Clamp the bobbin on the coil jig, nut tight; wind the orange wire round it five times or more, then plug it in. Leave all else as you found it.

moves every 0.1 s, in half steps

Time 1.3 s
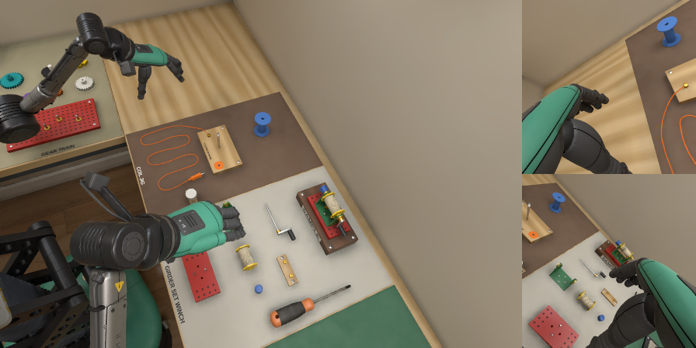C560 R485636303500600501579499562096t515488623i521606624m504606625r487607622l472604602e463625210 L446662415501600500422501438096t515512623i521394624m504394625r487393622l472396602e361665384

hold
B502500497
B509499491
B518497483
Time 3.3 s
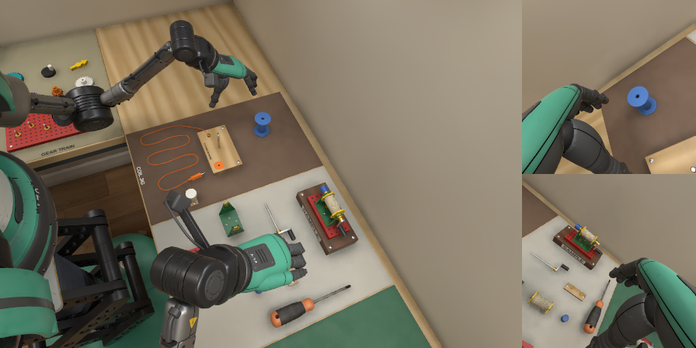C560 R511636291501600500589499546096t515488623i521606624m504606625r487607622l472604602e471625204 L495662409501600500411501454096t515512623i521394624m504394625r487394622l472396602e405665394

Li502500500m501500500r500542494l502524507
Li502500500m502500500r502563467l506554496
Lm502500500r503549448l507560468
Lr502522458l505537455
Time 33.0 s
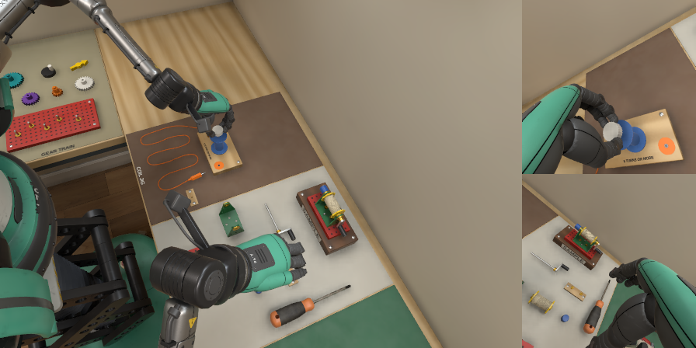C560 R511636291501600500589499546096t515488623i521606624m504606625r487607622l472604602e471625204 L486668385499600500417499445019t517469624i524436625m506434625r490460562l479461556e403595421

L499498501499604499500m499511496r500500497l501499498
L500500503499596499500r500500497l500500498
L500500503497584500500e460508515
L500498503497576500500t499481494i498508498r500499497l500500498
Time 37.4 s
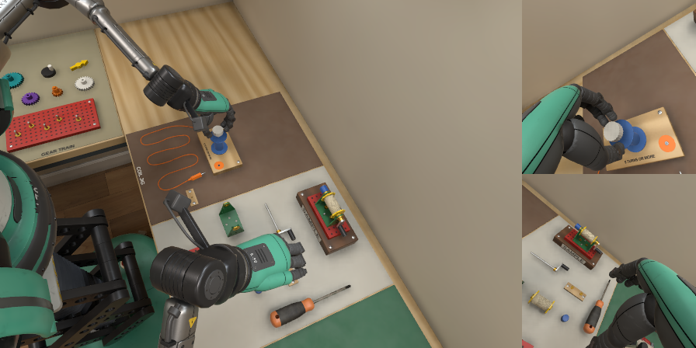C560 R511636291501600500589499546096t515488623i521606624m504606625r487607622l472604602e471625204 L486667385500600499425500434032t516476625i523430625m506430625r490460566l479461560e400597423

L501498499503388500500e594498449
L500504497503388503500t499499500
L504496499503388503500t500493498i500503499m500503499l500500499e583512440
L500500497501388501500t500497500i500503500m500503500l501500500e573506438
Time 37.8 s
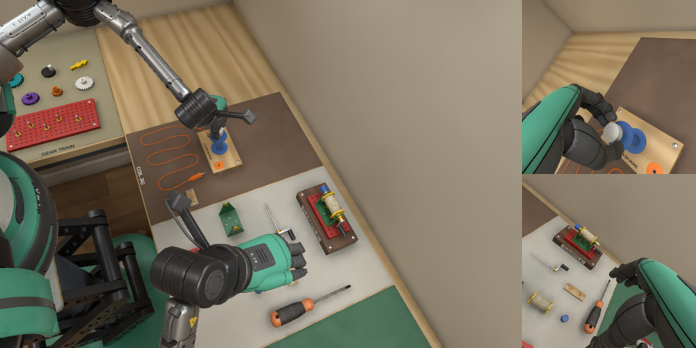C560 R511636291501600500589499546096t515488623i521606624m504606625r487607622l472604602e471626204 L486668385501600500499500400027t515473624i523432625m506431625r490460566l479461559e419599412

L500498497501388501500t500496500i500504500m500505500e562504440
L501498499501410501500i500504500m500504500
L501498499500490500500t500496500i500505500m500501500e506496492
L499500499499570501500t500496499i500502500m500503499e472476525
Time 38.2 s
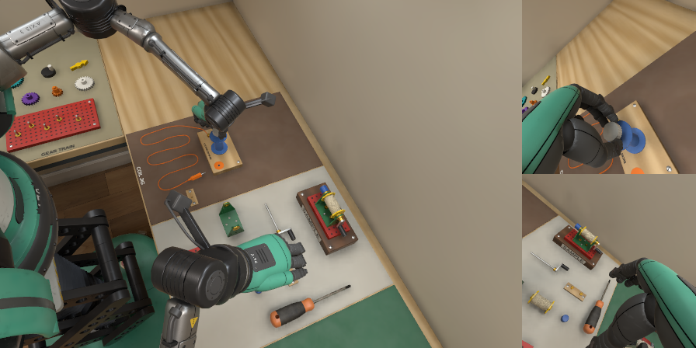C560 R511636291500600500589499546096t515488623i521606624m504606625r487607622l472604602e471625204 L487668385500600500532500405022t515471624i524435626m506433626r490460566l479461559e427600404

L496500498499606501500t501489496i499505498m500507497r500500498l500500498
L494500500499612501500t501481494i499508497m500511496r500500497e438472550
L497500500497612500500t501481494i499509497l500500497
L497498500499612499500t500482494i499509497r500500497
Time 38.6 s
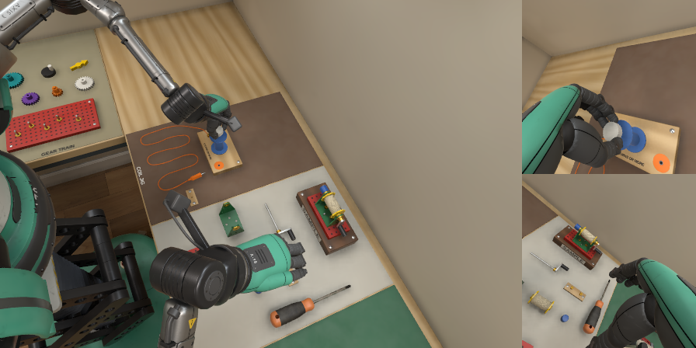C560 R511636291501600501589499546096t515488623i521606624m504606625r487607622l472604602e471624204 L486668384499600500451500413019t517469624i524436625m506434625r490460563l479461557e414594414

L497498503499612499500r500500497l501500498e410500556
L499500501497610500500r500500497l501499498
L499498501497604500500t499482494r500500497l500499498e416510541
L499498501497598500500
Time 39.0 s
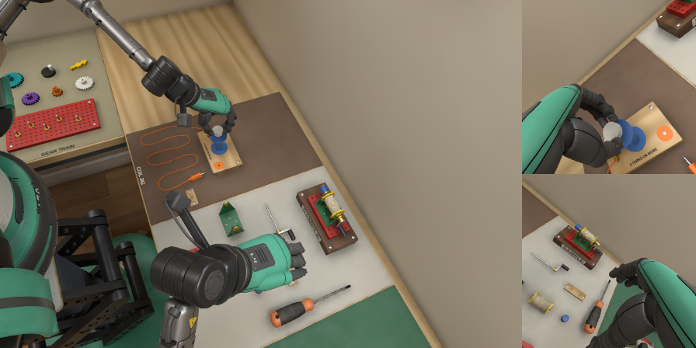C560 R511636291501600501589499546096t515488623i521606624m504606625r487607622l472604602e471626204 L486668385499600500403499474019t517469624i524436625m506434625r490460559l479460554e396595424

L499500501499588499500r500499497l500500498
L500500503497578497500e470506511
L500498503497574500500l500499498
L501498504499572499500
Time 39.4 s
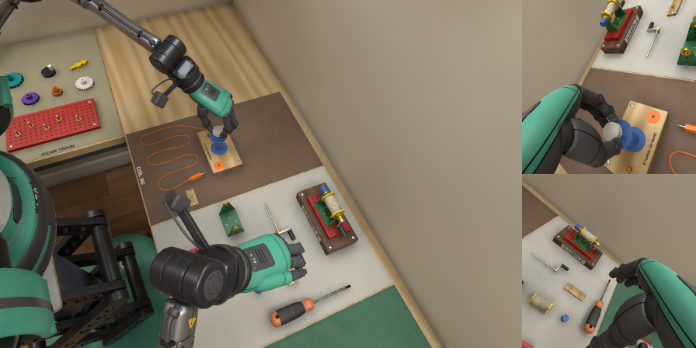C560 R511636291501600500589499546096t515488623i521606624m504606625r487607622l472604602e471625204 L485668385499600501405499533019t516469624i524436625m506434625r491459557l479459552e389597426

L503498503499572499500m499510496r499499499e511520501
L503498503499572499500
L503498503499578501500
L504498502499590501500m500509497r500498499l500499499
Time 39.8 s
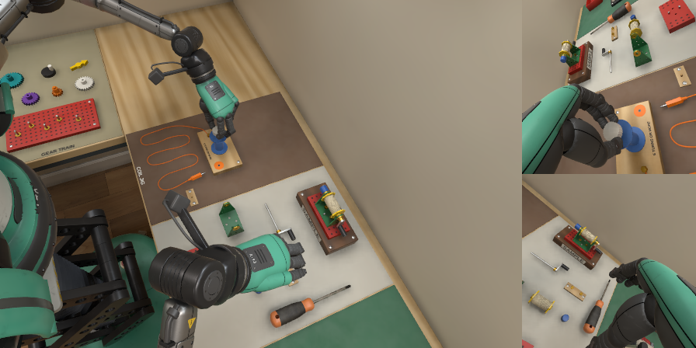C560 R510636291501600500589499546096t515488623i521606624m504606625r487607622l472604602e471625204 L486668385500600501438499578019t517469624i524436625m505435625r490458556l478459551e392603426

L504498502497602500500e572528476
L504498502497608500500
L506498500500612500500
L504496499500614500500t497482494e598510439
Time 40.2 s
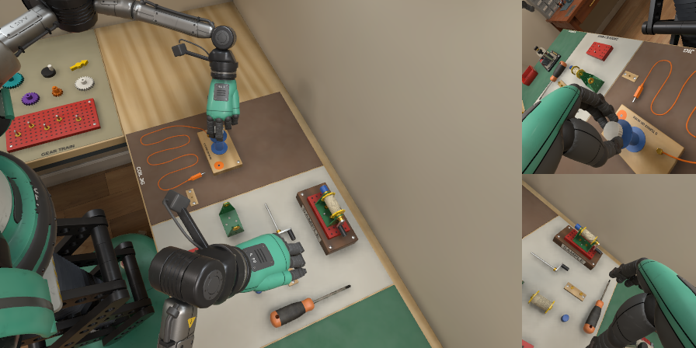C560 R510636291501600500589499546096t515488623i521606624m504606625r487607622l472604602e471625204 L486668386501600500514499599019t517469624i524435625m506435625r490457556l478458551e409609420

L504496499499612501500
L504496499500612503500e588500424
L504496499501612501500t498490497i499506499m500506498
L504496496501612501500t500499500i500501500m500501500e559492431
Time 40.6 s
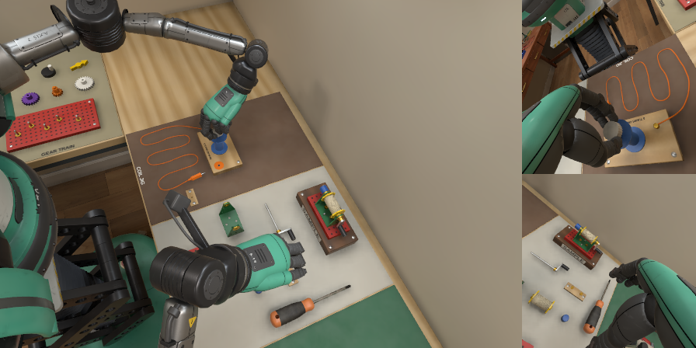C560 R511636291501600500589499546096t515488623i521606624m504606625r487607622l472604602e471626204 L487668386501600499582500557020t517468624i525434625m506433626r490457556l478458551e427609406

L503496497501592501500t501501500i500499500m500500499
L501496499501548501500t500502500m500499500
Lt500503500i500499500m500499500
Lt500503500i500499499m500498500
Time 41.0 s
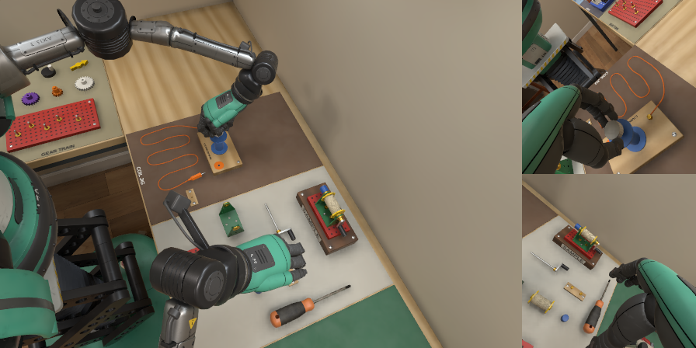C560 R511636291501600500589499546096t515488623i521606624m504606625r487607622l472604602e471625204 L487668385500600499596500528025t517471624i525431625m506431626r490457556l478458551e432608400

Lt500503500i500498499m500497499
L500498500501502501500
L499498499501496501500i499500500
L499500499501458499500t499502500m500500501r500502504l500502503
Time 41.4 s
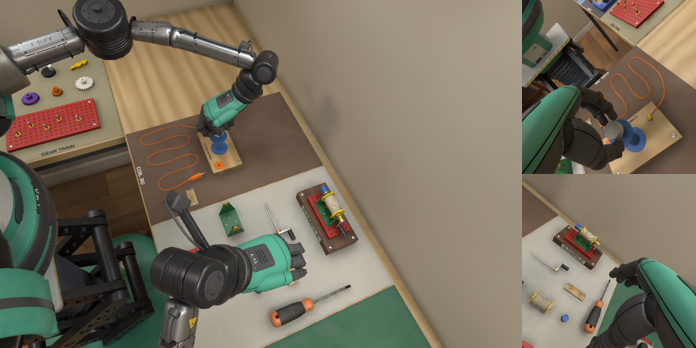C560 R511636291501600500589499546096t515488623i521606624m504606625r487607622l472604602e471625204 L487667385500600500594500533029t517473624i524430625m506429625r490457556l478458551e432608399

L499502501501416499500t499503500l500501503e469506541
L498502504500394500500m500501500r500502507l501502506
L497500503500388500500i500500501l501501504e432498568
L496498501500386500500r500500502
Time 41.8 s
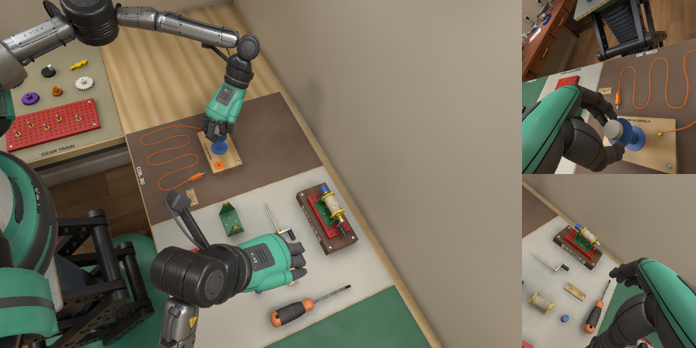C560 R511636291501600500589499546096t515488623i521606624m504606625r487607622l472604602e471625204 L487668386500600501544499590031t516476624i524430625m506430625r490459563l479460557e422609410

L497496500500388500500r500500501
L497498500499388499500l500500501e403490562
L497500500499388499500t499500500r500500502
L497498500499388499500l500500502e406476541
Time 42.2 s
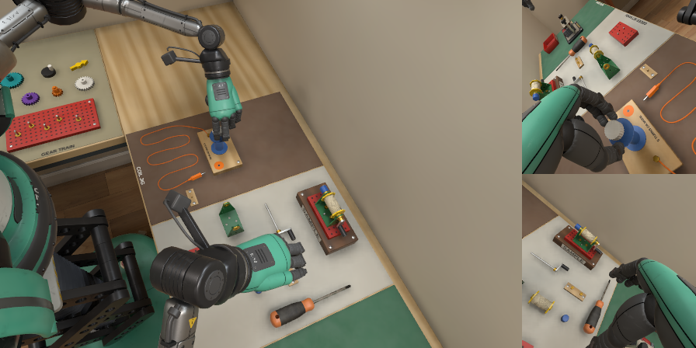C560 R511636291501600500589499546096t515488623i521606624m504606625r487607622l472604602e471625204 L486668386499600501463499593031t516476624i524430626m506430625r490459564l478460558e403607423

L496498498499388499500r500500502e422458527
L496498498499402499500m501500500
L497498497499420499500
L499498496501430499500e482450495
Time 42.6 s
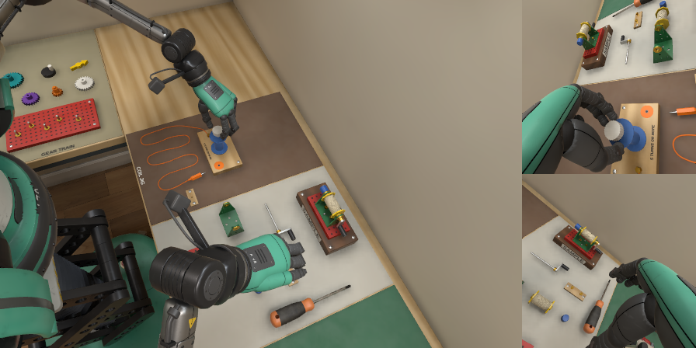C560 R511636291501600500589499546096t515488623i521606624m504606625r487607622l472604602e471625204 L486668386500600500413500549031t515476624i524430626m507430625r490459566l478460559e390599426

L497498497500432500500e490462495
L497500497500432500500e497494500
L499500499500432500500e503522506
Re501506501 L501500499501426501500e517526501
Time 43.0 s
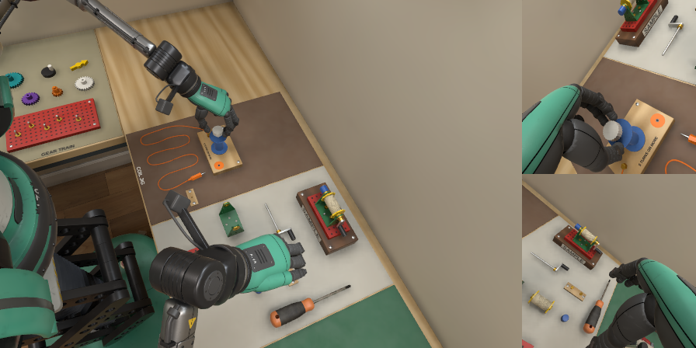C560 R510636291501600500589499546096t515488623i521606624m504606625r487607622l472604602e471626204 L485668385499600500400499500031t515476624i524430626m507430625r490459566l478460559e389596426

L503500500501412501500
L503496497501400499500
L500498497503394500500e580488466
L501498499503390500500
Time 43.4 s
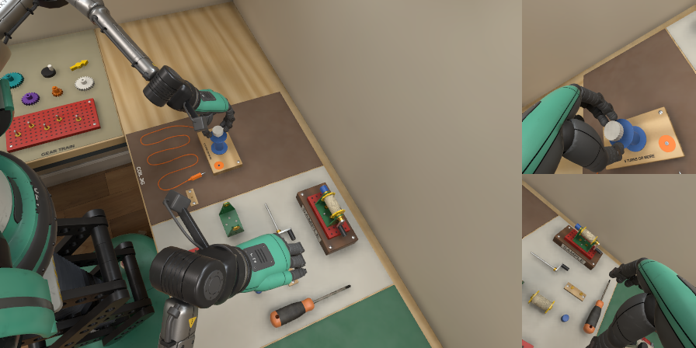C560 R511636291501600500589499546096t515488623i521606624m504606625r487607622l472604602e471626204 L486667385500600499426500432031t515476624i524430626m507430625r490459566l478460559e401597422

L503498497503388500500e595500447
L500502497503388503500t500498500i500502499m500502500
L503500497503388503500t500497500i499504500e583514440
L503500497501388501500t500501500i500501500m499500500e572500436
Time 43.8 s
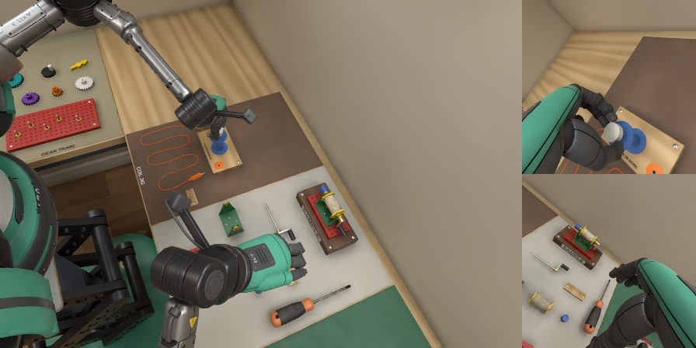C560 R511636291501600500589499546096t515488623i521606624m504606625r487607622l472604602e471626204 L486668385501600500501500400027t515474624i524433625m507431625r490459566l478460559e419599411

L500500497501388501500t500497500i500504500m500505500e562506440
L500496497501416501500i500505500
L500498497500500503500m500505500
L499500499499576501500t500497501i500500499m500499500e469474528
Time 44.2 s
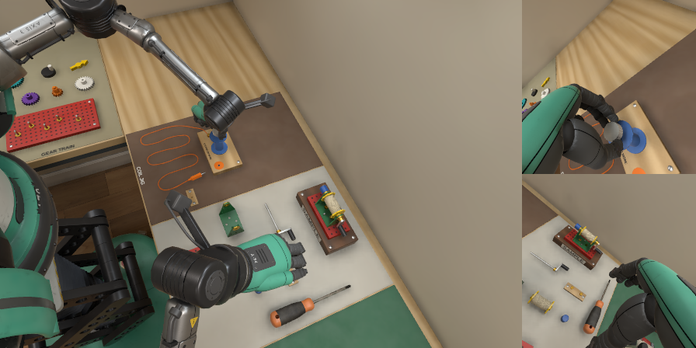C560 R511636291500600500589499546096t515488623i521606624m504606625r487607622l472604602e471626204 L486668385500600500530500405023t516472624i524435626m506434626r490459566l478460559e427600404

L497500500497608500500i500499499
L497500497497612500500t499500500i500503499m500502499e438474550
L497500500500612500500t500492497i499508499m500507498r500500499l501500499
L497498500499614499500t501484494i498512497m499511496r500500497l501500497e415490557
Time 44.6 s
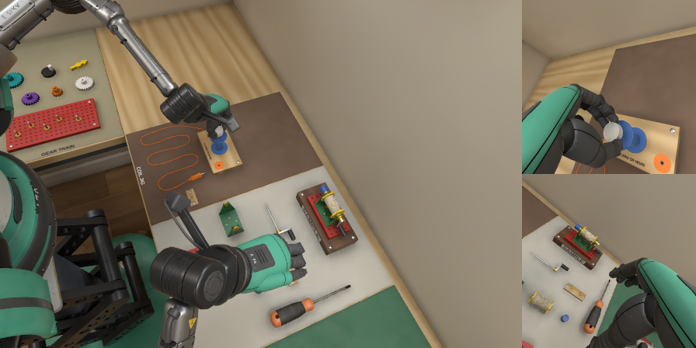C560 R511636291501600501589499546096t515488623i521606624m504606625r487607622l472604602e471626204 L486668385500600500450500414021t515471624i524436625m506435625r490459565l479460559e414594414

L497500500497612500500t502480493i498512497m499511496
L497500500497610500500r500500497l500500498e409508549
L497498500499604499500t501481494r500500497l500500498
Re499498499 L496498501499598499500l500500498e433508525
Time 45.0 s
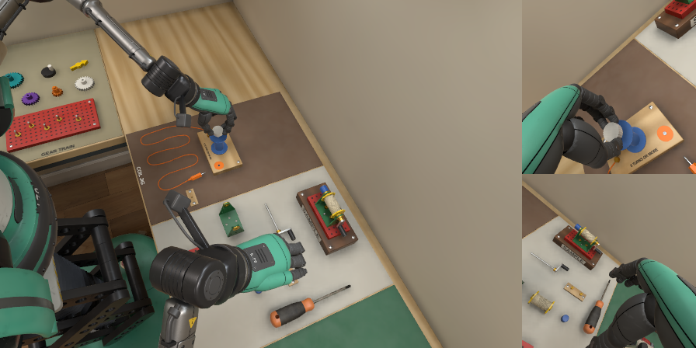C560 R511636291501600501589499546096t515488623i521606624m504606625r487607622l472604602e471626204 L486668385499600501403500476019t516470624i524436626m505436625r490459561l479460555e396595424

L496500501497588500500r500500497l501499498
L499500501497578500500
L499500501497572500500i498512496r500499497l500499498
L500498503497572500500e500512503
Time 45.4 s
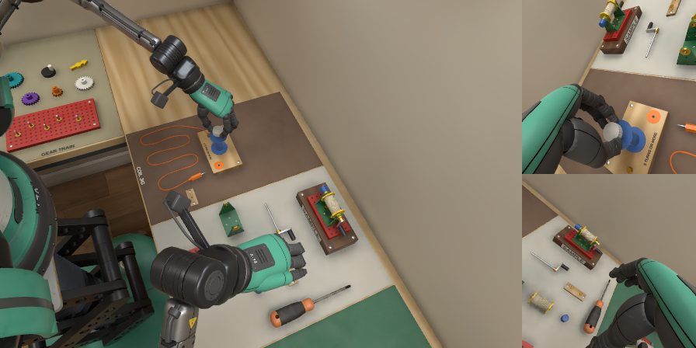C560 R511636291501600500589499546096t515488623i521606624m504606625r487607622l472604602e471626204 L486668385500600501406499534019t516470624i524436626m505435625r490459558l479459553e389597426

L500498503497572500500
L500498503497572500500r499499498l500499498
L500498503497580500500e533532495
L501498501500592500500
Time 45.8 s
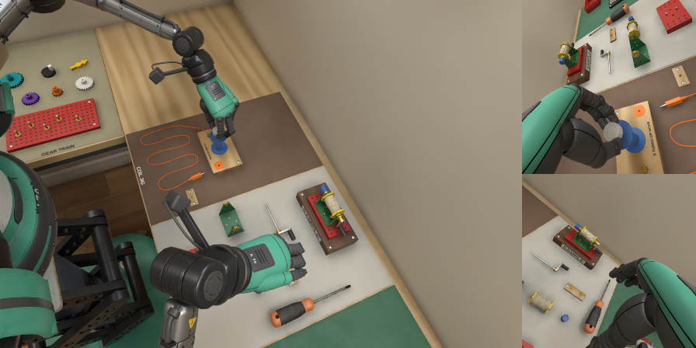C560 R511636291501600500589499546096t515488623i521606624m504606625r487607622l472604602e471626204 L486668385500600501440499580019t516470624i524436626m505436625r490458556l478458551e393603426

L503498503500602500500
L503498503499608501500e587522462
L503498503499610501500t499482494r500499500
L503496503499612501500
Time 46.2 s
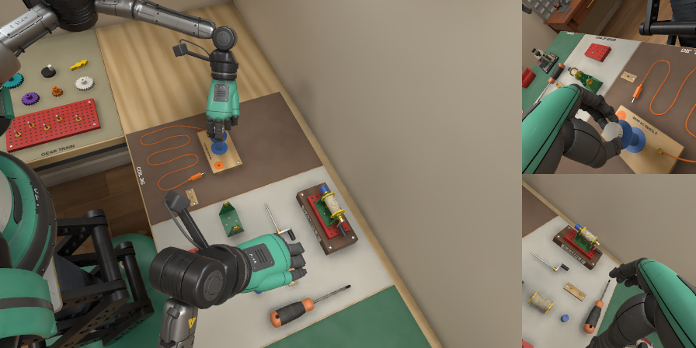C560 R511636291501600500589499546096t515488623i521606624m504606625r487607622l472604602e471626204 L486668386501600501516499599019t516470624i524436626m505435625r490458556l478458551e410608419

L504496502499612501500e593506430
L504496502499612501500
L504496502501612501500t500491497i499506498m500505498e571492426
L504496499501612501500t501500500i500501500m500501500
